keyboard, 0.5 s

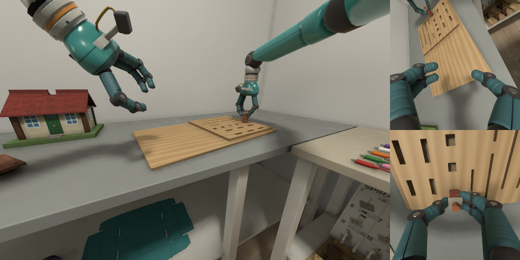R 251 121 637, -1 100 4, -52 -4 85, 17, tips 0 -17 145, 12 17 146, -12 16 147. L -115 20 312, 49 71 50, 8 54 -84, 59, tips 0 39 137, 12 -38 138, -12 -38 138. Base. Head -46 18. Camera 185, 0 31 95, 100 0 0

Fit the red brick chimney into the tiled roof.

R> a3 r22 s1 e1 x15 L> x1
